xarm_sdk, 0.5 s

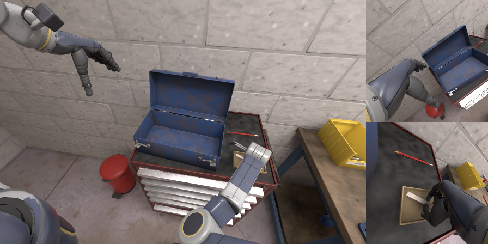R 537 -229 11, -1 0 -100, 85 -53 -1, 2, tips 18 34 106, 19 57 108, 6 44 64, -10 41 57, -22 41 52. L 456 304 444, 8 -13 -99, -98 18 -10, 96, tips 15 12 123, 21 -106 124, 4 -106 125, -13 -107 122, -28 -104 102. Camera 113 16 664, 69 12 -71, 17 -98 0
right.set_servo_cartesian([536.9, -229.4, 11.3, -179.6, 0.2, 58.3])
right.set_gripper_position(13)
right.move_thumb(18.4, 33.7, 106.4)
right.move_index(18.6, 56.5, 107.9)
right.move_middle(6.2, 43.9, 63.9)
right.move_ring(-9.7, 41.0, 57.2)
right.move_little(-21.7, 40.9, 51.6)
left.set_servo_cartesian([455.6, 303.9, 443.7, -174.2, -6.7, -100.8])
left.set_gripper_position(850)
left.move_thumb(15.0, 12.0, 123.1)
left.move_index(21.1, -105.6, 124.2)
left.move_middle(4.0, -106.2, 125.3)
left.move_ring(-12.6, -106.9, 121.5)
left.move_little(-28.2, -104.4, 102.2)

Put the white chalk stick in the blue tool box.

right.set_servo_cartesian([536.2, -229.1, 43.9, -179.4, 0.1, 71.0])
right.set_gripper_position(5)
right.move_thumb(17.4, 38.7, 103.5)
right.move_index(19.8, 50.4, 104.4)
right.move_middle(6.2, 44.9, 62.1)
right.move_ring(-10.6, 42.7, 55.6)
right.move_little(-21.7, 41.9, 50.8)
left.set_servo_cartesian([455.8, 304.2, 443.6, -174.2, -6.6, -100.8])
